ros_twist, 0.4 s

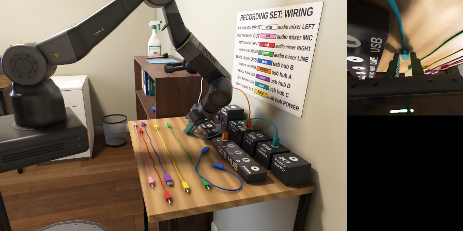R 555 -134 780, -9 61 -79, -99 -15 0, 22. Base. Camera 19 -835 1153, 52 79 -34, 84 -55 0

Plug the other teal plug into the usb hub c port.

twist: {linear: {x: 0.001, y: 0.001, z: 0.025}, angular: {x: 0.01, y: -0.04, z: 0.03}}
gripper: {position: 0.000}
cmd_vel: {linear: {x: 0.000, y: 0.000}, angular: {z: 0.000}}
